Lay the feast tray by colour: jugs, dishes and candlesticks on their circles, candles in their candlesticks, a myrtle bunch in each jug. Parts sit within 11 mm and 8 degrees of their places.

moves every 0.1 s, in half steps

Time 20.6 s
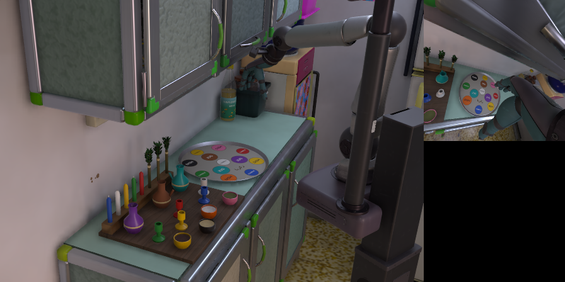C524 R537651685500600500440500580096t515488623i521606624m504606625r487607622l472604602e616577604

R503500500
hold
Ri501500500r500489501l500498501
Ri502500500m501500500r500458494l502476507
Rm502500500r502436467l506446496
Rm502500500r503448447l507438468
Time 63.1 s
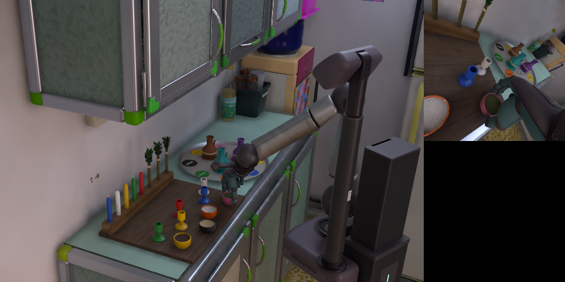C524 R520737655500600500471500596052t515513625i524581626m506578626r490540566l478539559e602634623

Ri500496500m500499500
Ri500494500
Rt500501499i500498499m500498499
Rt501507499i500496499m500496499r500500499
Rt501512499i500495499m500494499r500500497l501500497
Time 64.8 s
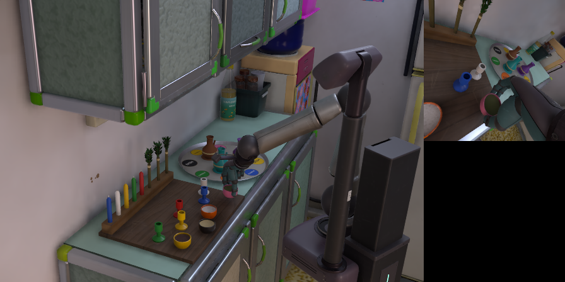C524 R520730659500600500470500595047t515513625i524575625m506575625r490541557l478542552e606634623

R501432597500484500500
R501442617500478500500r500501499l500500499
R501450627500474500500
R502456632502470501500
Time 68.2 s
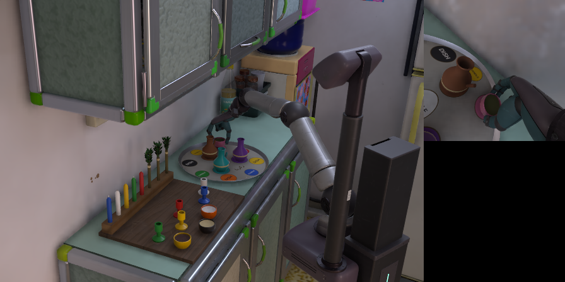C524 R511737774500600500405500531047t515513625i524575625m506575625r490542556l478542551e576674689

R497520498t500511499i499494499m500495499
R500514500t500504500i500498500m500498500
R501508498t500499500i500501500m500501500
Rt500497500i500503500m500503500
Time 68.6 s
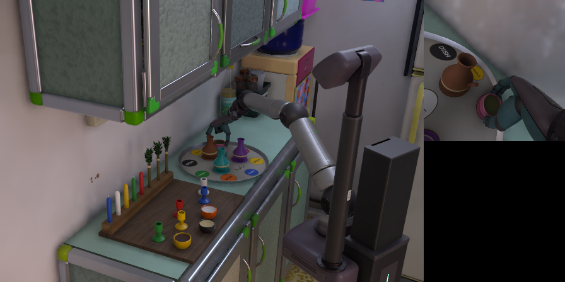C524 R510740774500600500405500531050t515511625i524576625m506576625r490542556l478542551e575674689

Rt500495500i500505500m500505500
Rt500492500i500511500m500512500r500498503l500499501
Rt500496500i500509500m500509500r500498506l501498505
Rt500499500r500498506l500498504
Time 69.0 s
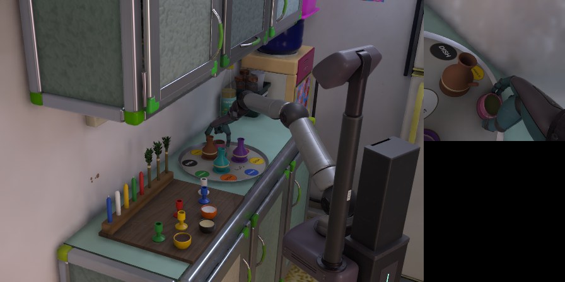C524 R510740773500600500405500531066t515505625i524586626m506586625r490540560l478540553e575674689

Rr500500503l501498504
R503492500r500500502l501499505
R501480498t500501500r500500502l501500504
R499462492r500499503
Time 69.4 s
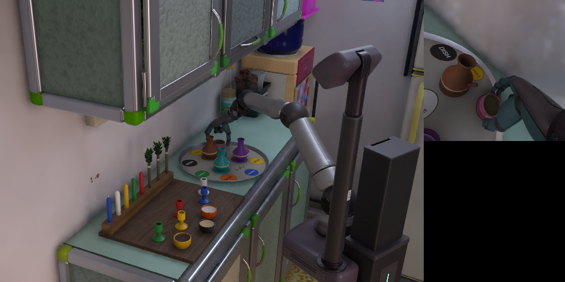C524 R510739773500600500405500531065t515506625i524587625m506587625r490540563l479539559e575674689

R491442478r500500502l500500501
R482428454501502498500r500500502
R471422423501504498500
R463424396500506500500
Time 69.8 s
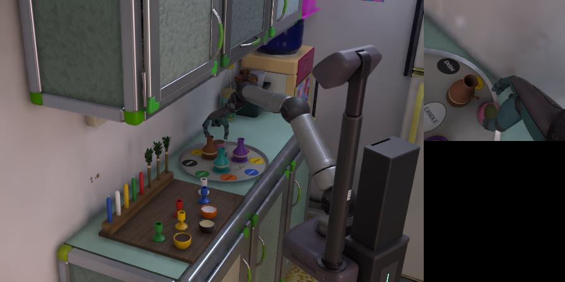C524 R507727765500600500405500533065t515507625i524587625m506587625r490540566l479539559e575667683

R464432379500506500500
R468444370500508500500t500498500i500502500m500502500
R475456365498508499500
R481466360498510499500
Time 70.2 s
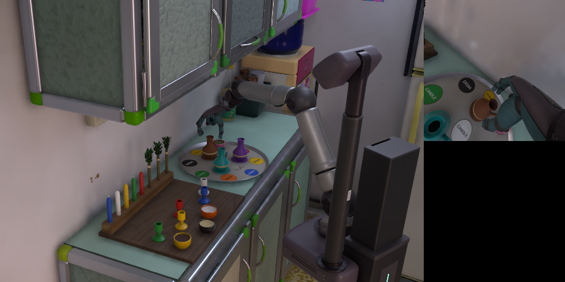C524 R501718744500600500407500537068t515505625i524589625m506588625r490540566l479539559e576652667

R487474359500510500500
R492482356500512500500
R495490355500512500500
R499496356500512500500
